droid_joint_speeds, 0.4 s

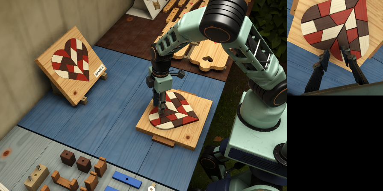R joints -47 37 -55 127 49 41 92, 404 5 859, 0 0 -100, -71 71 0, 40. Torso joints 341. Base. Camera 138 769 1735, 28 -64 -71, -91 -41 1

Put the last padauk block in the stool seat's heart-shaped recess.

[-0.04, -0.05, -0.07, 0.00, -0.08, 0.05, 0.04, 0.42, 0.000, 0.000, 0.000, 0.000]
